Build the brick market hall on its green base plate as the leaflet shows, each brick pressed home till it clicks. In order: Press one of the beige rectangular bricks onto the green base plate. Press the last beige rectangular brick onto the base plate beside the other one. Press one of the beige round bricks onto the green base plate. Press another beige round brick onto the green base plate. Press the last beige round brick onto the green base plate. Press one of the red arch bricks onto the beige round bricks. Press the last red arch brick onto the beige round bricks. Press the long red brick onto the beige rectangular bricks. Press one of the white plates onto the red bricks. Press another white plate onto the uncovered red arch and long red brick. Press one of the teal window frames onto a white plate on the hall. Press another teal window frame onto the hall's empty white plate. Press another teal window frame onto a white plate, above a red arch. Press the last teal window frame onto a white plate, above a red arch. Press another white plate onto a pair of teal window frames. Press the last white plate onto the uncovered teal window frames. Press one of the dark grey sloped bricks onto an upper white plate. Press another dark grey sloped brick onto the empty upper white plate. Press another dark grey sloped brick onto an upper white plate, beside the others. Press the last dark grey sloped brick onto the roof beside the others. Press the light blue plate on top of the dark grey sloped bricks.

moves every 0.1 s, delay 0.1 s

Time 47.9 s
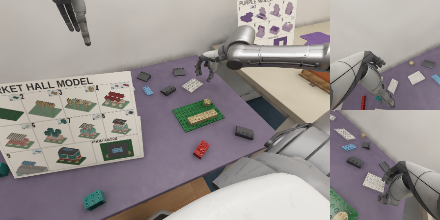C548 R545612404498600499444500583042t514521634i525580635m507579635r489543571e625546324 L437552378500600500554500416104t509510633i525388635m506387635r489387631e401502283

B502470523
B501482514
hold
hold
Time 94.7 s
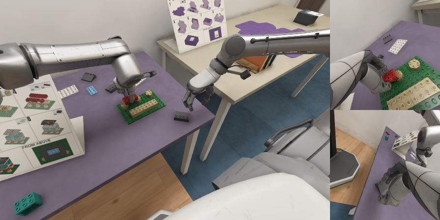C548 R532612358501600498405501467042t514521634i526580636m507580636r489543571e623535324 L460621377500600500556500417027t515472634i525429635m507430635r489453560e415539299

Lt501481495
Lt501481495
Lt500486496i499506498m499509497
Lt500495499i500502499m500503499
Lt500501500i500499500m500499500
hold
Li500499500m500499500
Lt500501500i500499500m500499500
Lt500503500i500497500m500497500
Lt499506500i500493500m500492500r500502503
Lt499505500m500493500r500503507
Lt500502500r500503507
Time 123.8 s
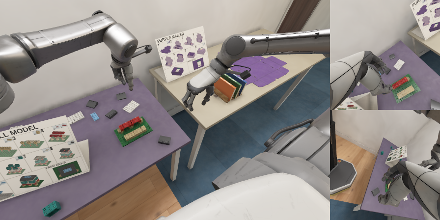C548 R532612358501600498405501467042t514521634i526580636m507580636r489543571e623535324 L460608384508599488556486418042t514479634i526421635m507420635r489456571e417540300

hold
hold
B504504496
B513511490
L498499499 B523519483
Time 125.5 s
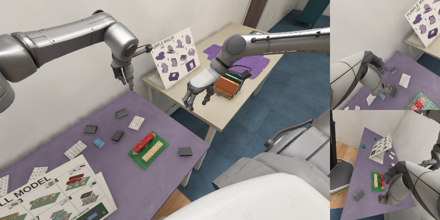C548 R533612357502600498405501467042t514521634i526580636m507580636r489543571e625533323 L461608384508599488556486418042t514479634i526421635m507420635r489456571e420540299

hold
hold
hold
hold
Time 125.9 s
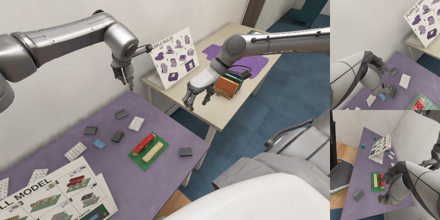C548 R532612358501600498405501467042t514521634i526580636m507580636r489543571e623533324 L460608384507599488556486418042t514479634i526421635m507420635r489456571e417540300

hold
hold
hold
hold
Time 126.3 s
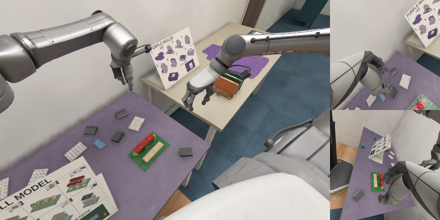C548 R532612357501600498405501467042t514521634i526580636m507580636r489543571e623534324 L460608384508599488556486418042t514479634i526421635m507420635r489456571e418540300

hold
hold
Le501512501
Le499523501
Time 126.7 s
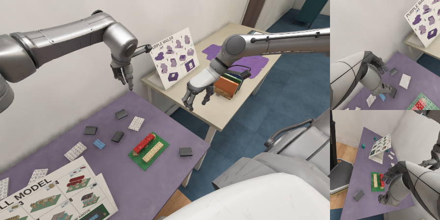C548 R532612358501600498405501467042t514521634i526580636m507580636r489543571e623534324 L460608384507599488556486418042t514479634i526421635m507420635r489456571e417540300

Re500504501 Le500528500
Le502529500
Le504529500
Le504525499
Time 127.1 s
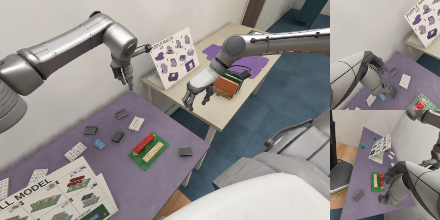C548 R532613358501600498405501467042t514521634i526580636m507580636r489543571e623534324 L460608384508599488556486418042t514479634i526421635m507420635r489456571e416550299

hold
hold
hold
L496500495500499500500
L491502490500497500500
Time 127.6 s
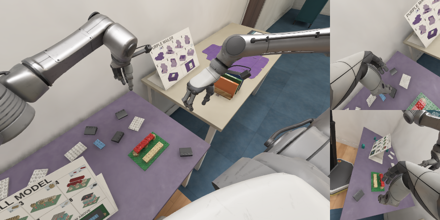C548 R532612358501600498405501467042t514521634i526580636m507580636r489543571e623534324 L460608384508599488556486418042t514479634i526421635m507420635r489456571e416556299

L483505482500494500500
L475507475500492500500i500499500e475512489
L468510469500490500500e468514484
L463512465500488500500e466515481
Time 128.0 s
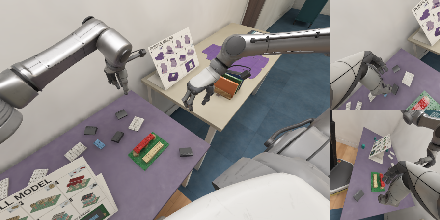C548 R532612357501600498405501467042t514521634i526580636m507580636r489543571e623534324 L453610378508599489562486423042t514478634i526420635m507420635r489456571e408559296

L462513463499487500500
L462513463499487500500
L462513463499487500500
L462513463499487500500
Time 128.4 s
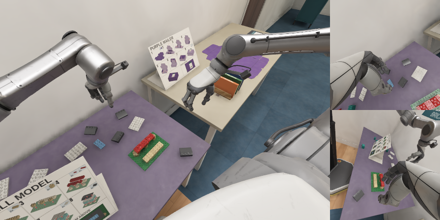C548 R532612358501600498405501467042t514521634i526580636m507580636r489543571e623534324 L438616363510599492575487435042t514478634i526420635m507420635r489456571e392565286

L461513462499487500500e470500475
L461513462499487500500e470499473
L461513463499487499500
L462514463499487499500
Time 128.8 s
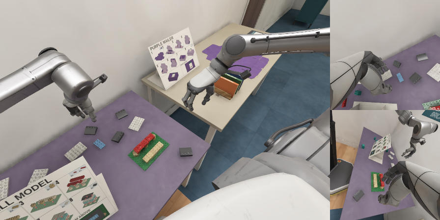C548 R532612358501600498405501467042t514521634i526580636m507580636r489543571e623534324 L422622348512599494586487451042t514478634i526420635m507420635r489456571e378566274

L461513463499486500500e475496470
L461513462499487500500e477493470
L462513463499487500500
L462513463499487500500
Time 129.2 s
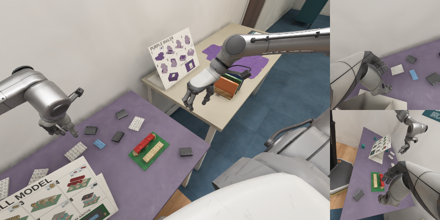C548 R532612358501600498405501467042t514521634i526580636m507580636r489543571e624534324 L406628333514599496594486468042t514478634i526420635m507420635r489456571e367566260

L462513463499487500500
L462513463499487500500
L462513463500487500500
L463513463500487500500
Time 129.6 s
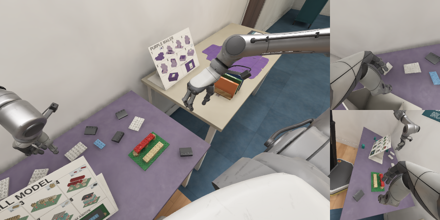C548 R532612358501600498405501467042t514521634i526580636m507580636r489543571e624534324 L389634318515599498598485487042t514478634i526420635m507420635r489456571e359567244

L463513463499487500500
L463513464499488500500
L462512464500488500500e492502462
L462513463500487500500e494501464
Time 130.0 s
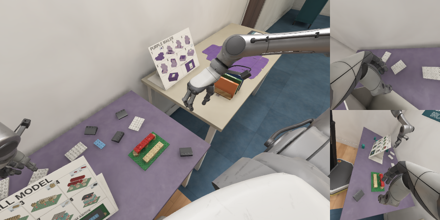C548 R532612358501600498405501467042t514521634i526580636m507580636r489543571e624534325 L374640303515599501599485506042t514478634i526420635m507420635r489456571e353566228

L462513463500487500500e495498466
L463513463500487501500
L463513463500487501500
L463512464500487500500
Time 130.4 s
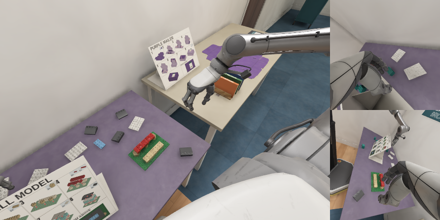C548 R532612358501600498405501467042t514521634i526580636m507580636r489543571e624534325 L357645287515599504596485525042t514478634i526420635m507420635r489456571e351565212

L463512464500487500500e501501473
L463513464500487500500e502503474
L463513463500487500500
L463513463500487501500
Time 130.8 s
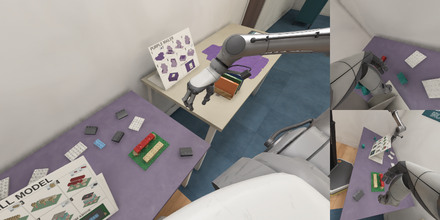C548 R532612358501600498405501467042t514521634i526580636m507580636r489543571e624534325 L341652272514599507589484543042t514478634i526420635m507420635r489456571e351565200

L463513464500488501500
L463513464500487500500
L464512464500487500500
L464513464500488501500
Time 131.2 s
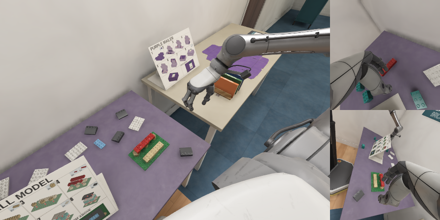C548 R532612358501600498405501467042t514521634i526580636m507580636r489543571e624534325 L325658257513599509579484559042t514478634i526420635m507420635r489456571e352564191

L468517468500489501500
L473522473500490501500
L481529481500493501500
L489534488500496501500
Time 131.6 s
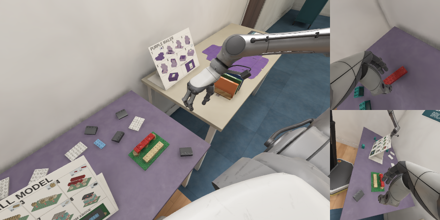C548 R532612358501600498405501467042t514521634i526580636m507580636r489543571e624534325 L311665244511599511568484572042t514478634i526420635m507420635r489456571e353567188

L496532494
L500526498
L501516500
L502508500
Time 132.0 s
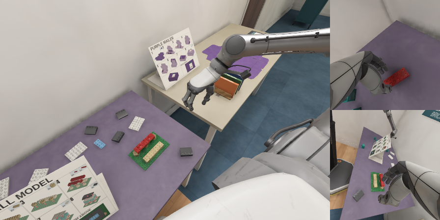C548 R532612358501600498405501467042t514521634i526580636m507580636r489543571e624534325 L307679240510599511565485574042t514478634i526420635m507420635r489456571e355575191

L501502499
hold
hold
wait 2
L501499500
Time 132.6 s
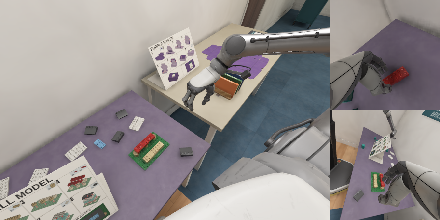C548 R532612358501600498405501467042t514521634i526580636m507580636r489543571e624534325 L308681240510599511565485574042t514478634i526420635m507420635r489456571e355577192

hold
L501500501
hold
L501499500
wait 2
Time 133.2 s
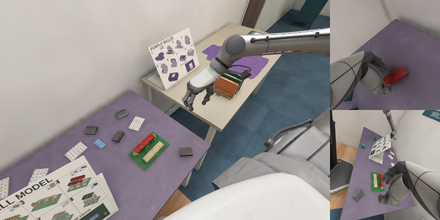C548 R532612358501600498405501467042t514521634i526580636m507580636r489543571e624534325 L308682241510599511565485574042t514478634i526420635m507420635r489456571e355577193

L501503499500499499500
L501507499
L501512499
L501515499501500500500
L501513499
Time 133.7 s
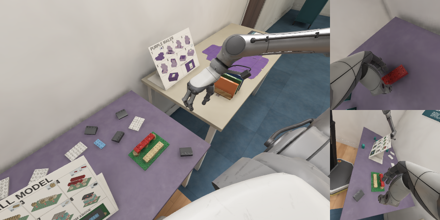C548 R532612358501600498405501467042t514521634i526580636m507580636r489543571e624534325 L308685240511599511564484575042t514478634i526420635m507420635r489456571e355579194

L501509499
L500504499
hold
hold
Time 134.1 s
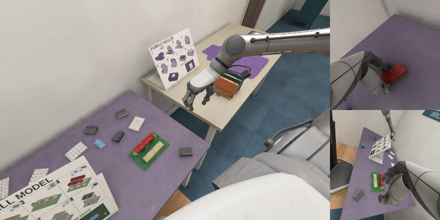C548 R532612358501600498405501467042t514521634i526580636m507580636r489543571e624534325 L308689240511599512564484575042t514478634i526420635m507420635r489456571e356582195

Lt500498500i500500501m500501500
Lt501494500i500504501m500505500
hold
Lt501495500i500505500m500505500
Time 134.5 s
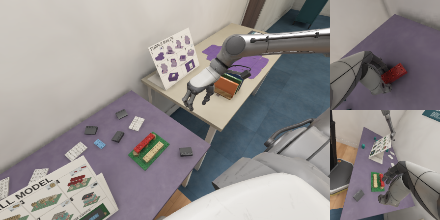C548 R532612358501600498405501467042t514521634i526580636m507580636r489543571e624535325 L307689240510599512564484575037t514475634i526422636m507423635r489456571e356582195

Lt501495500i500507500m500505500
Lt501495500i500507500m500505500
Lt500500499i500503500m500499500
Lt501490497i499504498m500503498r500500499
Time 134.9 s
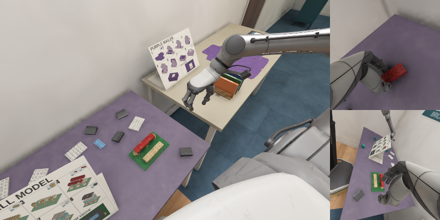C548 R532612358501600498405501467042t514521634i526580636m507580636r489543571e624535325 L307689240510599512564484575029t515473635i526427636m507427636r489456571e356582195

Lt502479494i499508497m500508497r500500497
Lt503472491i498512496m500512495
Lt502474492r500500497
Lt502475492i498513497m499512496r500500497
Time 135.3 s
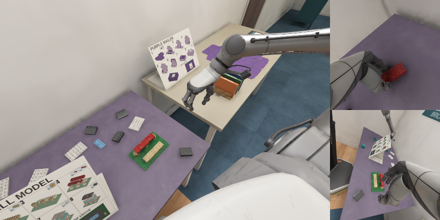C548 R532612358501600498405501467042t514521634i526580636m507580636r489543571e624535325 L308689240511599512564484575027t515470634i526427635m507427635r489456569e356582195

L501499499t502476492r500500497
L501497499t502476492r500500497
L501494499t502476492r500500497
L500486499t502476492i499513496r500499497
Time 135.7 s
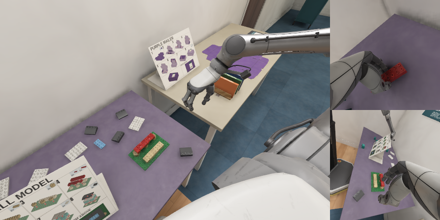C548 R532612358501600498405501467042t514521634i526580636m507580636r489543571e624534325 L308689240511599512565484575027t515470634i525427636m506427635r489456565e356582195

L500477499t502476493r500499497
L501467500t502476493
L501458500t502476492r500499498
L501451500t502476492
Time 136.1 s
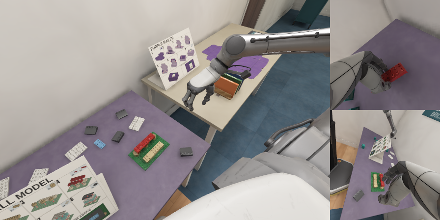C548 R532612358502600498405501467042t514521634i526580636m507580636r489543571e624534325 L308678240510599512565484575027t515470634i526428635m506427635r489455562e355576192

L500447500t502476492r499499499
L501446501t502476492
L503449503t502476492
L508460511500503499500t501476492
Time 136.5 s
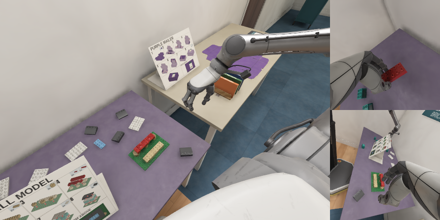C548 R532612358502600498405501467042t514521634i526580636m507580636r489543571e624534325 L308656241510599512565484575027t515470634i526428635m506427635r489454560e353562186

L514472520500505499500t501476492
L521486530500507500500t501476492
L526496539500509500500t501476492
L528503543500510500500t501476492
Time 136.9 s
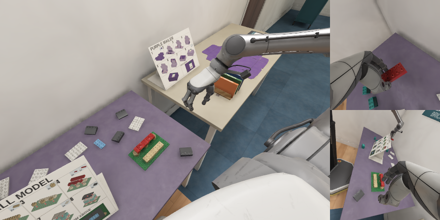C548 R532612358502600498405501467042t514521634i526580636m507580636r489543571e624535325 L315646251511599512571484569027t515470634i526428635m506427635r488454560e352556186

L530505544500510500500t501476492
L530505544500510500500t501476492
L531505544500511499500t501476492
L531505544500511499500t501476492
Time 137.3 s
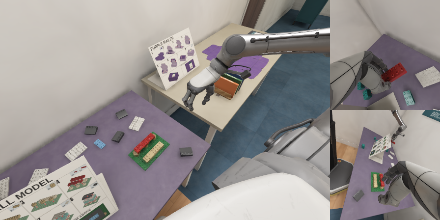C548 R532612358502600498405501467042t514521634i526580636m507580636r489543571e624534325 L327648270513599509580484558027t515470634i526428635m506427635r488454560e351562198

L530506544501511500500t501476492
L530506544501510500500t501476492
L530505544500510500500t501476492
L530505544500511500500t501476492
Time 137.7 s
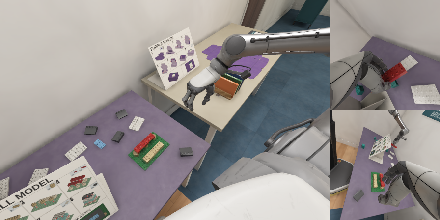C548 R532612358502600498405501467042t514521634i526580636m507580636r489543571e624534325 L340651289515599507588483544027t515470634i526428635m506427635r488454560e352569212

L530505544501511500500t501476492
L530505544501510500500t501476492
L530505544501510500500t501476492
L530506544501511501500t501476492e516513541
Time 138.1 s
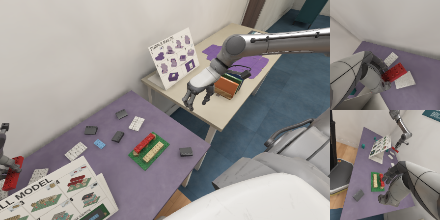C548 R532612358501600498405501467042t514521634i526580636m507580636r489543571e624534325 L353654309516599505594483530027t515470634i526428635m506427635r488454560e355574229

L530506543500511501500t501476492e519514540
L531505542500510500500t501476492e520510540
L533505539501510500500t501476492e520507537
L537505531501511500500t501476492e519507531
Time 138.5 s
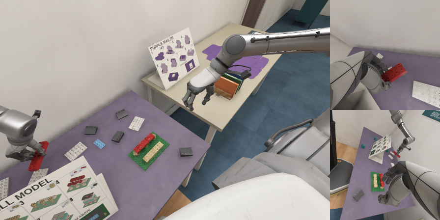C548 R532612358501600498405501467042t514521634i526580636m507580636r489543571e624534324 L366656327516599502598484515027t515470634i526428635m506427635r488454560e363578246

L541505523501511500500t501476492e518508525
L546505514501510500500t500476492
L551505507501510500500t500476492
L553505503501511500500t500476492
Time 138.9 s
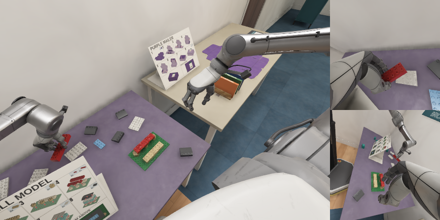C548 R532612358501600498405501467042t514521634i526580636m507580636r489543571e624534324 L385659337516599500599484499027t515470634i526428635m506427635r488454560e370581257

L554506503500511500500t500476492
L553506503500510499500t500476492
L553505503500510499500t500476492e522511519
L553505503500511500500t500476492e524512519
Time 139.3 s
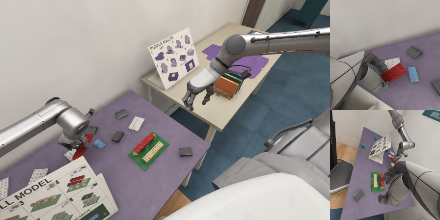C548 R532612358501600498405501467042t514521634i526580636m507580636r489543571e623534324 L408662339516599497597484483027t515470634i526428635m506427635r488454560e377584265

L553505503500511500500t500476492
L553505503500510499500t500476492
L554505504500510499500t500476492
L553505503500511500500t500476492
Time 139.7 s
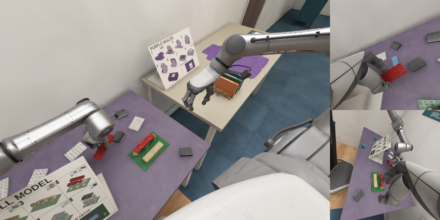C548 R532612358501600498405501467042t514521634i526580636m507580636r489543571e623534324 L431664340515599495593484468027t515470634i526428635m506427635r488454560e387588273

L553505503500511500500t500476492e533509518
L554505503500510499500t500476492e535503521
L553506503501510499500t500476492e535496523
L553505503501511500500t500476492e538498521
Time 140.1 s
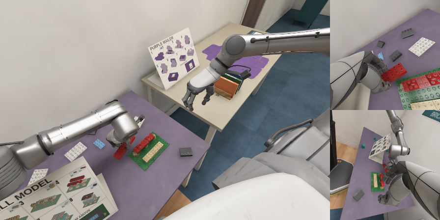C548 R532612358501600498405501467042t514521634i526580636m507580636r489543571e623534324 L454667342514599492587484454027t515470634i526428635m506427635r488454560e401591281

L552505503500511500500t500476492e539503516
L550505503500510499500t500476492e539505513
L544507502501509499500t500476492e537506510
L533508501501506500500t500477492e530506506
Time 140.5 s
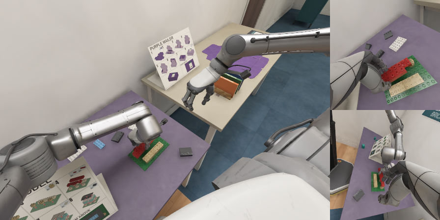C548 R532612358501600498405501467042t514521634i526580636m507580636r489543571e623534324 L476670344513599490579483441027t515470634i526428635m506427635r488454560e417591289

L522509501501504500500t500477492e522506503
L511507500t500477492e513505500
L503505499500501499500t500476492
Lt499476492
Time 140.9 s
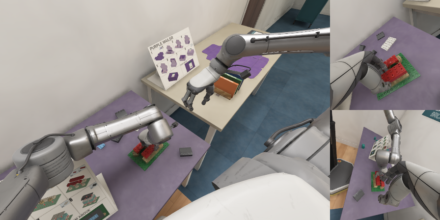C548 R532612358501600498405501467042t514521634i526580636m507580636r489543571e623534324 L484674345512599490576484437027t515470634i526428635m506427635r488454560e426593290

Lt499476493
Lt499477493
Lt499477493
Lt499476492
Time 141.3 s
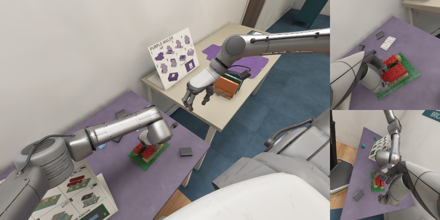C548 R532612358501600498405501467042t514521634i526580636m507580636r489543571e623534324 L484675345513599489575483437027t515470634i526428635m506428635r488454560e426593290

Lt499476492
Lt499476492
Lt499476492
Lt499476492
Lt499476492
L499499498t499476492
Lt499476492
L499499498t499476492
L499499498t499476492
Lt499476492
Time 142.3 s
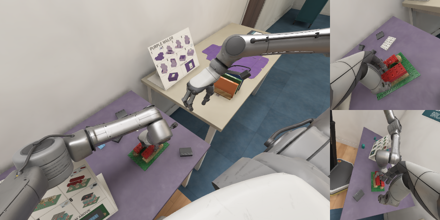C548 R532612358501600498405501467042t514521634i526580636m507580636r489543571e623534324 L484675345513599489575483437027t515470634i526428635m506428635r488454560e426593290

Lt499476492
L500501499501500501500t499476492
L500503499501500503500t499476492
L500507498502500503500t499477493m500512495
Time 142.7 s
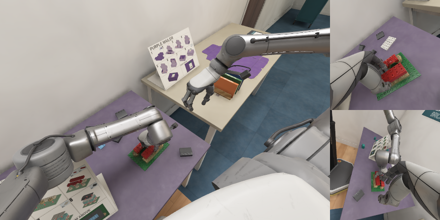C548 R532612358501600498405501467042t514521634i526580636m507580636r489543571e623534324 L484675345512599490576485436027t515470634i526428635m506428635r488454560e426594290

L500512498502500502500t499477493
L500513498501500502500t499476492
L500511498t499476492
L500507499t499476492
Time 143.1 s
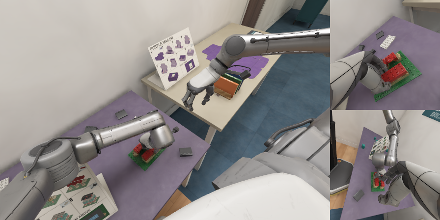C548 R532612358501600498405501467042t514521634i526580636m507580636r489543571e623534324 L484680344508599492576488436027t515470634i526428635m507428635r488454560e429595290

L499504499t499476492
Lt499476492
Lt499476493
Lt499476493
Lt499476493
Lt499476493
Lt499476493
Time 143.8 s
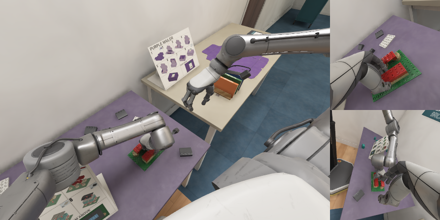C548 R532612358501600498405501467042t514521634i526580636m507580636r489543571e623534324 L484682345508599492576488436028t515471634i526428635m507427635r488454560e430596289

Lt499476492
Lt499476492
Lt499476492
Lt499488497i499506498m500506498
Lt500500501i500501500m500501500
Lt500501500i500499500m500499500
hold
L500500498t500500499i500499500m500499500
Li500499500m500499500
Lt499504500i500495500m500495500
Lt499507500i500493500m500492500r500502505
Lt499505500i500495500m499491500r500501506
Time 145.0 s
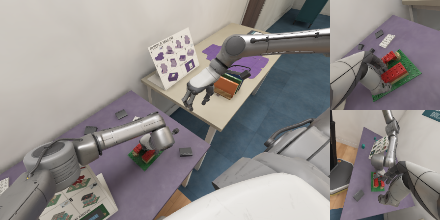C548 R532612358501600498405501467042t514521634i526580636m507580636r489543571e623534324 L484682344508599492576488436034t514475634i526424635m507425635r488454561e430596289

Lm499493500r500500507
L499497499m499495500r501501506
L499493499m500497501
L500488499i499501500r501501503
